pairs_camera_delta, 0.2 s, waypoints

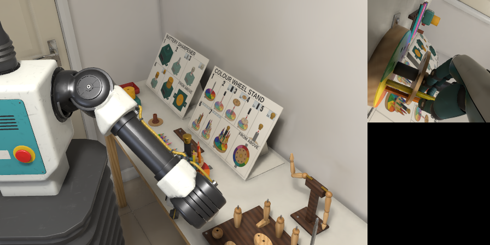R 31 145 1324, 65 -23 72, -74 -41 54, 7, tips 15 34 125, 24 56 127, 7 57 126, -10 41 63, -21 39 57. Base. Camera 1746, -5 -83 -55

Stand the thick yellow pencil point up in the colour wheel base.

position x=+0 y=+0 z=+0 grip=+9 thumb thumb_x=+0 thumb_y=-5 thumb_z=+0 index index_x=+0 index_y=+5 index_z=+0 middle middle_x=+0 middle_y=+6 middle_z=+0 ring ring_x=+0 ring_y=+0 ring_z=+0 little little_x=+0 little_y=+0 little_z=+0 | base forward=+0 left=+0 turn_left=+0.0
